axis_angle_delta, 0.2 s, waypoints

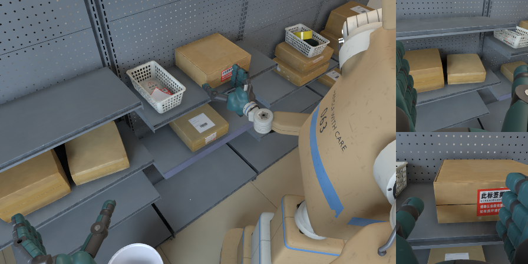R 359 -508 431, 65 -76 0, -76 -65 0, 122, tips 0 -74 181, 43 73 183, 14 73 183, -14 73 183, -43 73 183. L 676 200 536, 43 -90 -12, -90 -43 3, 156, tips 0 97 180, 43 -93 183, 14 -93 183, -14 -93 183, -43 -93 183. Camera 345 425 1174, 8 -65 -76, -99 -14 2

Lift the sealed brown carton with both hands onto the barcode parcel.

right position: 1.5 -0.3 0.0; rotation: 0.00 -0.03 -1.00 6.5; gripper: 12.2; thumb: 0.0 -0.1 0.0; index: 0.0 -0.1 0.0; middle: 0.0 0.0 0.0; ring: 0.0 0.0 0.0; little: 0.0 -0.1 0.0
left position: 0.0 0.0 0.0; rotation: -0.61 0.08 -0.79 0.1
